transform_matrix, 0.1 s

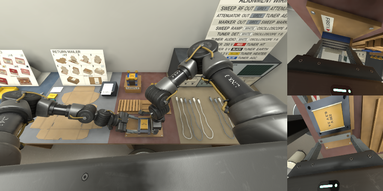R 323 -90 70, 0 0 -100, 100 -8 0, 95. L 335 30 55, -7 -82 -57, 100 -8 0, 78. Base. Head -4 54. Camera 123 -5 669, 58 -5 -81, -8 -100 0
right matrix: 0.080 0.997 0.000 0.323 0.997 -0.080 0.004 -0.090 0.004 0.000 -1.000 0.070; gripper: 0.095
left matrix: 0.048 0.997 -0.066 0.335 0.566 -0.081 -0.820 0.030 -0.823 0.002 -0.568 0.055; gripper: 0.078
base: 0.000 0.000 0.000
head: -0.077 0.944

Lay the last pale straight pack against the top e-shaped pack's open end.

right matrix: 0.080 0.997 0.002 0.323 0.997 -0.080 0.005 -0.090 0.005 0.002 -1.000 0.070; gripper: 0.084
left matrix: 0.047 0.997 -0.066 0.335 0.566 -0.081 -0.820 0.034 -0.823 0.002 -0.568 0.055
